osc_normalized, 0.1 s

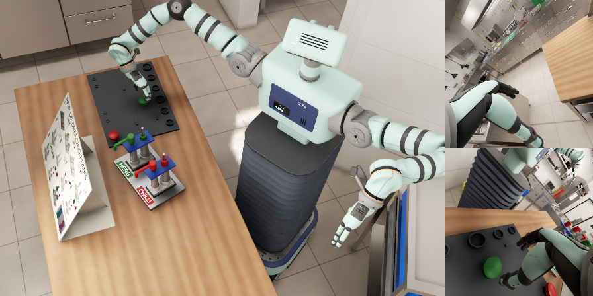R 246 -577 93, 0 1 -100, 14 99 1, 61, tips 13 3 104, 18 76 105, 3 76 105. L 417 375 366, 0 0 -100, -100 0 0, 81, tips 13 10 103, 18 -89 104, 3 -90 105. Base. Camera 1137 425 1544, -49 -33 -81, -62 78 6

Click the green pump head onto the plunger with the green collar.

[-0.023, -0.018, -0.061, -0.007, 0.001, -0.012, -0.53, 0.000, 0.000, 0.000, 0.000, 0.000, 0.000, 0.000, 0.000, 0.000, 0.000, -0.003, 0.000, 0.000, 0.000, 0.000, -1.00, 0.000, 0.000, 0.000, 0.000, 0.000, 0.000, 0.000, 0.000, 0.000, 0.000, 0.000, 0.000]
